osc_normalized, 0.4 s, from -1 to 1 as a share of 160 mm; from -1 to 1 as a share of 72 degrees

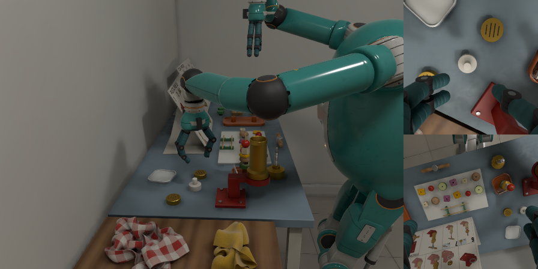R 371 -32 412, 0 0 -100, 0 100 0, 126, tips 0 -75 146, 12 74 147, -12 74 147. L 514 243 123, 1 -2 -100, -78 -62 0, 50, tips 0 34 145, 12 -33 146, -12 -33 146. Base. Camera 211 1127 544, 28 -89 -35, -96 -29 -4

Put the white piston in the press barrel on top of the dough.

[0.000, 0.000, 0.000, 0.000, 0.000, 0.000, -1.00, 0.000, 0.000, 0.000, 0.000, 0.000, 0.000, 0.000, 0.000, 0.000, 0.049, -0.006, -0.157, 0.008, 0.010, -0.001, 0.19, 0.000, 0.000, 0.000, 0.000, 0.000, 0.000, 0.000, 0.000, 0.000, 0.000, 0.000, 0.000]
